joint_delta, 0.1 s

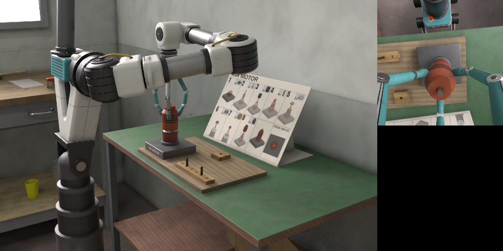R joints 105 29 -85 117 -79 94 -145, 369 -8 977, 0 0 -100, 58 81 0, 54, tips 0 -33 199, 29 17 199, -29 17 199. Torso joints 287. Camera -433 -1378 1424, 52 80 -30, 84 -54 0

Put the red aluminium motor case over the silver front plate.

R497499498501495498500485t500515497i480487494m520487494
